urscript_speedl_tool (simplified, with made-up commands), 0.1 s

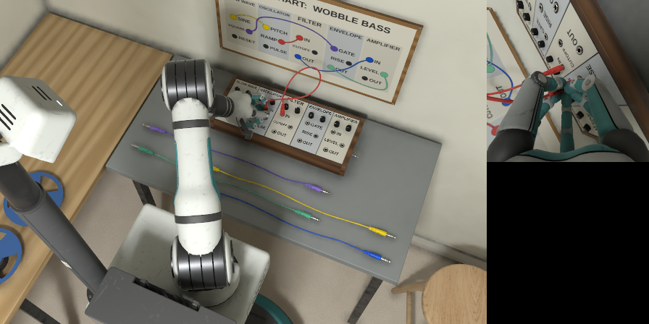R 14 1448 961, 66 67 33, -70 39 60, 8, tips 0 -18 145, 6 -5 140, 6 8 141, -6 5 139, -18 -2 145. Base. Camera 2347, -3 88 48, 100 3 0

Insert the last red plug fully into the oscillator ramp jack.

speedl(in_tool([-0.010, -0.009, 0.000, -0.25, 0.29, -0.33]), a=5)
rq_move(240)
set_thumb([0.000, 0.000, 0.000])
set_index([0.000, 0.000, 0.000])
set_middle([0.000, 0.000, 0.000])
set_ring([-0.009, 0.008, 0.006])
set_little([0.000, 0.000, 0.000])
set_base([0.000, 0.000, 0.00])
